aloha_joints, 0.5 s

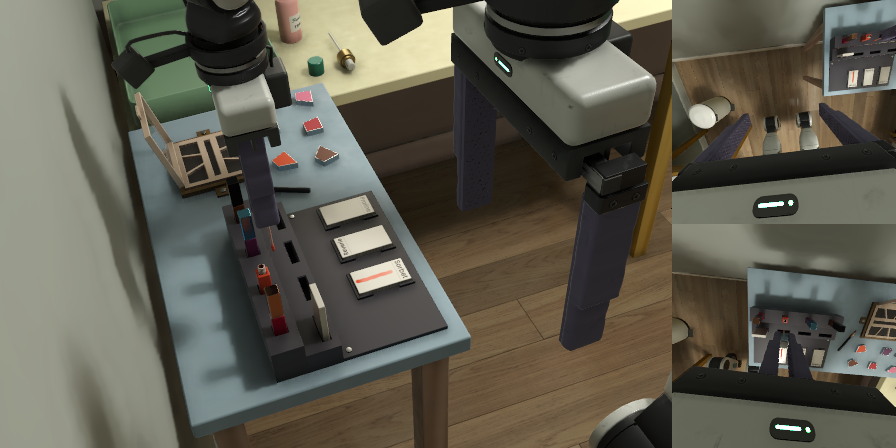R joints 88 42 -78 71 86 -100 -146, 560 -309 163, -1 1 -100, -9 -100 0, 13. L joints 117 6 -91 76 -64 98 -109, 440 -18 311, 0 0 -100, 0 -100 0, 128. Torso joints 260. Base. Camera 652 300 691, -19 -71 -68, -94 34 -9
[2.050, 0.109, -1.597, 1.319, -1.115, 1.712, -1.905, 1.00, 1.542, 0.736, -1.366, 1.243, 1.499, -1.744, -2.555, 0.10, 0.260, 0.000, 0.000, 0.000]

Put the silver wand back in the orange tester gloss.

[2.049, 0.109, -1.597, 1.318, -1.115, 1.712, -1.905, 1.00, 1.532, 0.697, -1.371, 1.170, 1.473, -1.717, -2.593, 0.07, 0.260, 0.000, 0.000, 0.000]
